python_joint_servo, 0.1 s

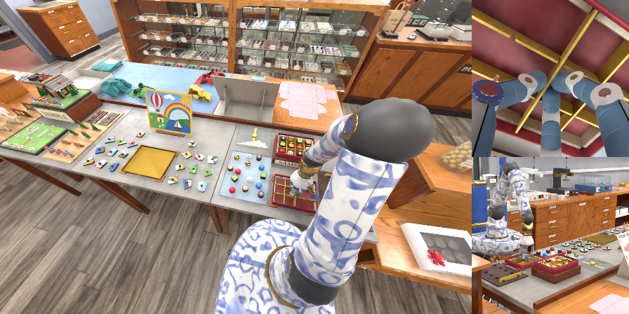R joints 0 24 -4 131 0 28 -94, 390 -27 25, -4 -2 -100, 0 100 -2, 6, tips 0 -13 147, 8 6 147, -8 6 147. Torso joints 526. Base. Camera 13 169 714, 59 14 -80, 23 -97 0
arm.servo_j([0.002, 0.412, -0.067, 2.282, 0.003, 0.488, -1.640])
arm.gripper.move(0.006)
arm.move_thumb(0.000, -0.013, 0.147)
arm.move_index(0.008, 0.006, 0.147)
arm.move_middle(-0.008, 0.006, 0.147)
torso.move(0.526)
base.move(0.000, 0.000, 0.000)

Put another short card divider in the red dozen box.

arm.servo_j([0.010, 0.360, -0.071, 2.262, -0.002, 0.560, -1.641])
arm.gripper.move(0.021)
arm.move_thumb(0.000, -0.021, 0.147)
arm.move_index(0.018, 0.011, 0.147)
arm.move_middle(-0.016, 0.010, 0.147)
base.move(0.000, 0.000, 0.001)
